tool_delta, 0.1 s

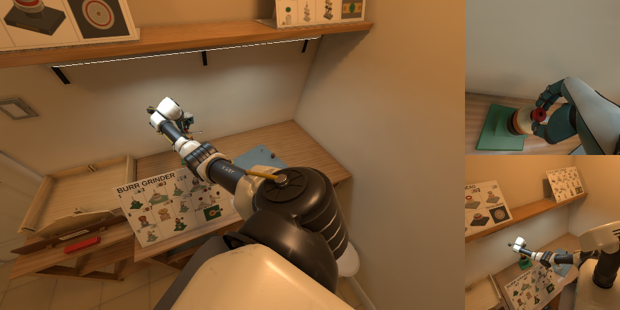R -260 548 667, 0 100 0, 11 0 99, 26, tips 15 26 124, 24 67 125, 7 68 126, -9 40 61, -21 40 55. Base. Head -55 49. Camera 773, 0 75 66, 100 0 0

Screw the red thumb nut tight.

R499500500500500454501t500500500i500501500m500501500r500500502l500500502 B500500500
